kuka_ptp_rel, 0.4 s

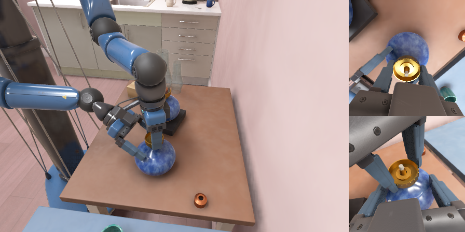R joints -29 -12 96 -42 -34 52, 509 -79 92, 86 4 -50, 3 -100 -1, 94. L joints -33 31 67 0 -98 77, 526 -78 126, 0 0 -100, 69 -72 0, 54. Torso joints 773. Base. Camera 744 -434 552, -31 71 -63, 91 41 2

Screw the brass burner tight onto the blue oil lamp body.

R: PTP_REL {A1 0.04, A2 0.04, A3 -0.06, A4 0.05, A5 0.03, A6 -0.05}
L: PTP_REL {A1 0.20, A2 0.25, A3 -0.50, A4 0.20, A5 0.00, A6 -50.13}
L: GRIP(44.6)
